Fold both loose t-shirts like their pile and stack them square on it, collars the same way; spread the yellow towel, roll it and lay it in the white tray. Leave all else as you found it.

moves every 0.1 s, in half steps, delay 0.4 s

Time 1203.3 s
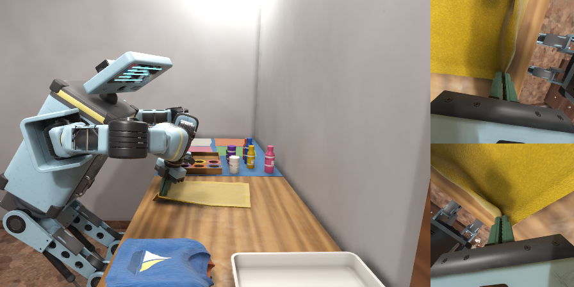C513 R454613507469594511576532443003e448542428 L453612554470594487405470502005e455555638

R500512500492506472500 L500510500504496472500
R500510500492506474500 L500506500504496474500
R500510498495504483500 L500504500502498484500
hold
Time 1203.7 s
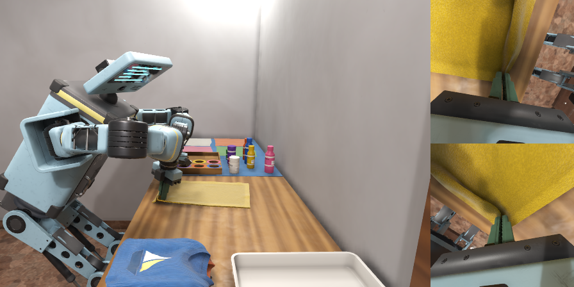C513 R453616507482598509578520440003e448542428 L452615554483598489402483500005e455554637

hold
R502506498498500500510
R500504498498500500506 L500502500500500500506
L498502500
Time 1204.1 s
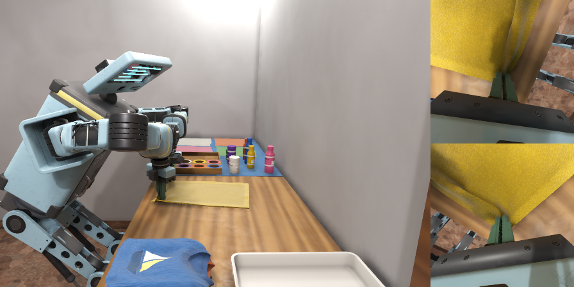C513 R453617507500600506577504437003e448538430 L452616554500600491400500498005e456552636

R496500499 L496502501500500500506
R496500499500500500503 L494500501
R496500499500500500508 L494500499500500502505
R494500501 L494500499e500492498
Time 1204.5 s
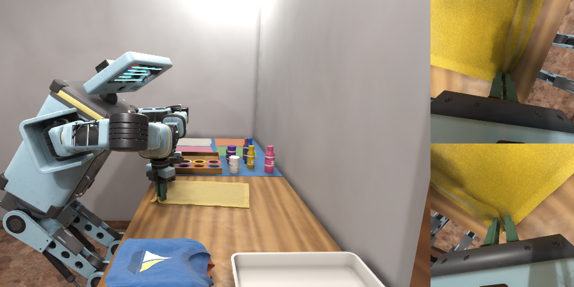C513 R453617506500600505577503437011e448538430 L452616554501600491400500498011e456552636

R494500501500500500504 L494500499500500500506e501492496
R494500501 L492500499
R496502499500500500504 L492502501500500500506
R496502499 L494502501
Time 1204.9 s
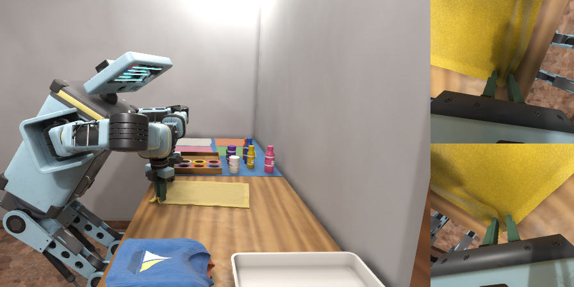C513 R452617506500600505577503437017e448538430 L451616554500600491400500498022e456552636

R494500501500500500505 L494500501500500500506
R494500501 L492500499
R496500501 L494500499
R498500500
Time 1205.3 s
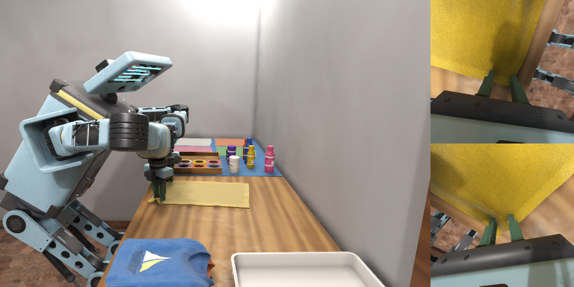C513 R451617507500600505577503437025e448538430 L450616554500600491400500498034e456551636

hold
hold
R500484498 L500484500
R500468498 L502468502
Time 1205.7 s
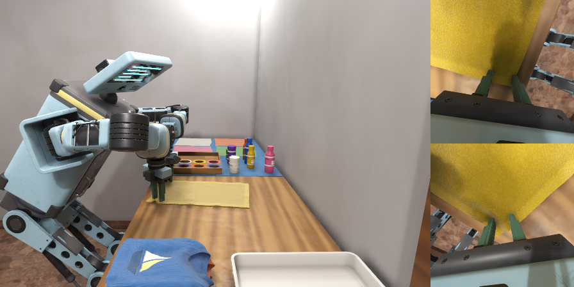C513 R450617507500600505577503437030e448538430 L448616554500600491400500498040e456551636

R498464498 L504464503
R498470498500502502500 L504470503
R502476500500516502500 L506474503
R506478501502530502500e494484501 L509478505
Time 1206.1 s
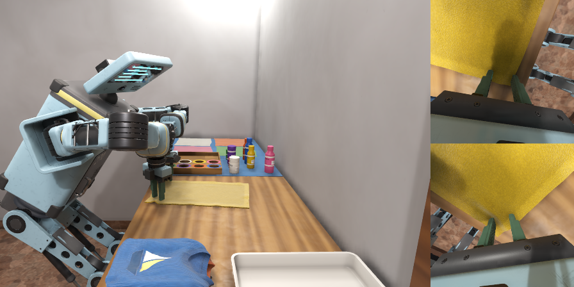C513 R450615506500600505577503437030e448538430 L448614554500600491400500498040e456550636

R508478501502536502500 L513480508498500500500
R512480502502538502500 L515480508498500500497
R516482502502540502500 L517482509
R518482503501538504503 L519484509498500500500
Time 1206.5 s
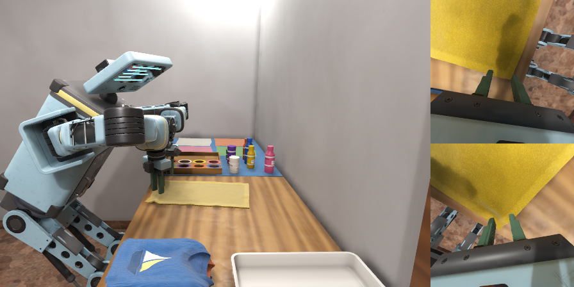C513 R450608506500600505572504431030e446534428 L449608555500600491400500498040e455547637

R520482503501538504500 L523484512
R522484503502538502500e497486504 L523484512
R524484504502538502500 L523486512498500502500
R526486504502538502500 L524488512
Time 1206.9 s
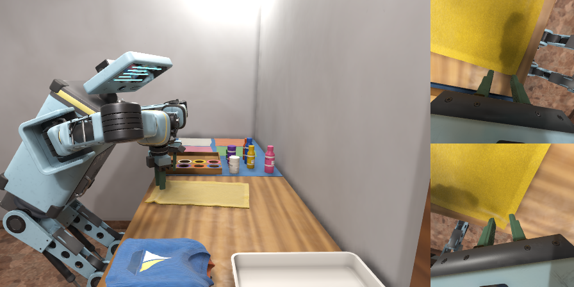C513 R453604507500600507549506413030e445532428 L453604557500599490400500498037e454545640

R525488506502536502500 L525490510498500500500
R523490506502536502500 L523490510498500500497e493488509
R523492506502538502500 L523490508e495490509
R523494506504538503500 L521494507
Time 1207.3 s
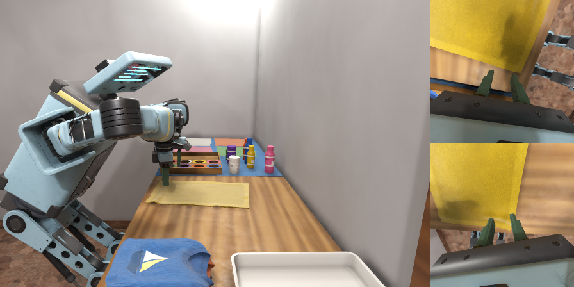C513 R458601507499600508522508403033e445529429 L458600559500599488400500498037e452544643

R519496505504538503500 L519498505498500500500
R519492505502538502500 L520494503
R515498506501538504500e502488510 L516500502
R515500506501536504500e502490510 L516500500
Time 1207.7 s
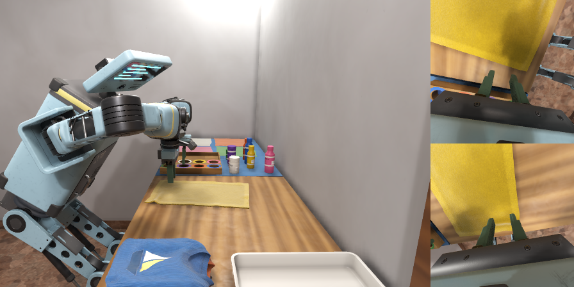C513 R463599509499600509494509401033e445528430 L463598561500599487400500498034e451543645

R515500506501536504500 L514500500
R515500508501538504500 L514500500
R513500510501538504500 L514500500
R513502510501538504500 L514500500
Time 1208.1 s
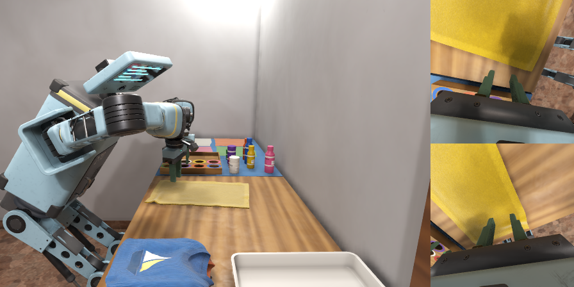C513 R467598510500599511465510407033e446527431 L467598562500599486400500498034e451544646

R515502510501536504500 L514500500
R512500512501536504500e506490515 L512500500
R512500512499538504500 L512500500
R512500514499538504500 L512500500
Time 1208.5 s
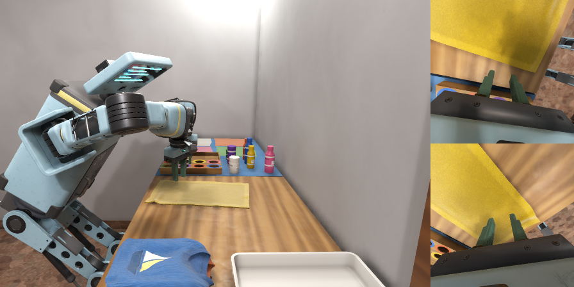C513 R470598512499599511440509420033e447527433 L470598562500599486400500498034e451544645

R512500514501538504500 L512500500
R512500514501538504500 L512500500
R512500516501538504500 L512500500
R510502516501536504500 L510500502
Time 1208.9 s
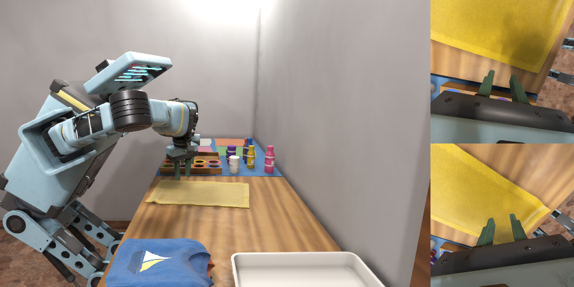C513 R473598514499599512420506440033e448525436 L473598562500599486400500498034e451544645

R510502516501536504500e505490517 L510500502
R510502516501536504500 L510500500
R511500518501538504500 L510500500
R508502515501534504500 L508500499
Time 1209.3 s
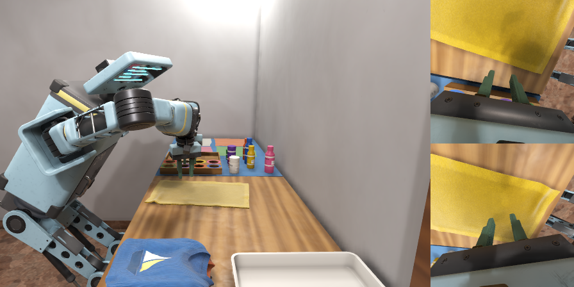C513 R476598518499599513406504465033e450525440 L475598562500599486400500498034e452545644

R505502509500522502500
R502500502500508500500
hold
hold
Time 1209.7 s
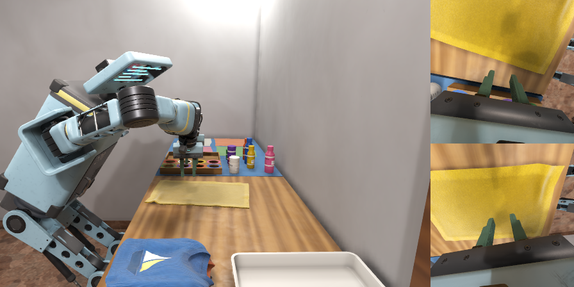C513 R478599521499599514400500493033e451523443 L477598562500599486400500498034e452545643

B499500500
B491499496
B476498490
B461497484
L492496499 B450497479
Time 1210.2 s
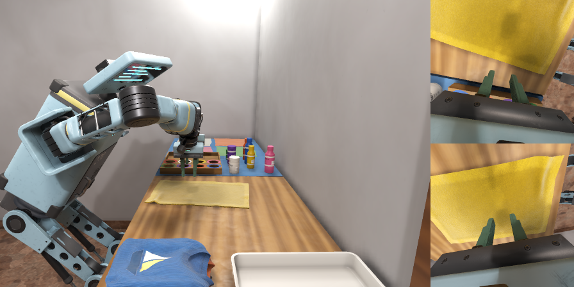C513 R478599522500599514400500499033e452523444 L478598562500599486400500498034e452545643

B447496478
B450496479
B460497484
B476499490
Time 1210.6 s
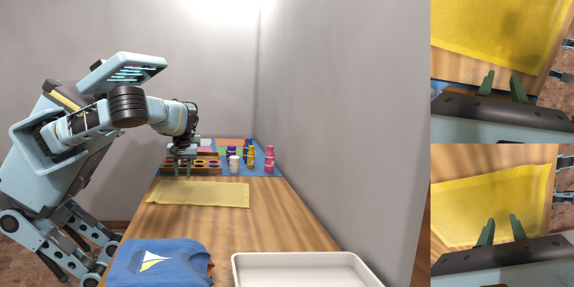C513 R469599518500599514400500502033e440523441 L470598558499599486400500501034e446545640

hold
hold
hold
hold
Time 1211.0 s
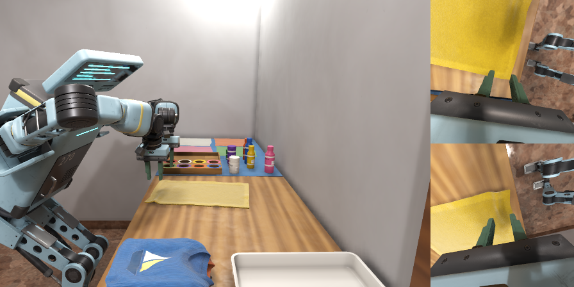C513 R445598509501599514400500508033e413523435 L448597549499599486400500507034e431545633

hold
hold
hold
hold
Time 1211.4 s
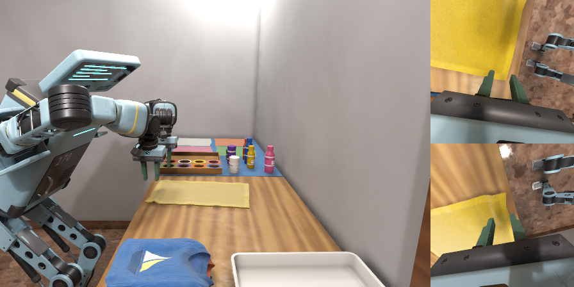C513 R444599509501599514400500508033e410523434 L448598549499599486400500507034e429545632

hold
R502514500 L500514500
R504530503 L500530500
R504536503 L500536498502502500500
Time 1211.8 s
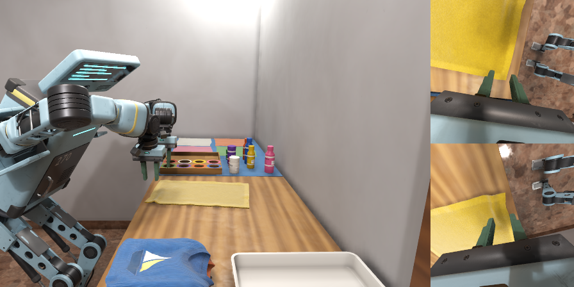C513 R444599509501599514400500508033e410523434 L447598549499599486400500507034e429545632

R504534503498500500497 L500534498
R502534502 L498534498502502500500
R504534503498502500500 L500534500
R504534501 L500534500
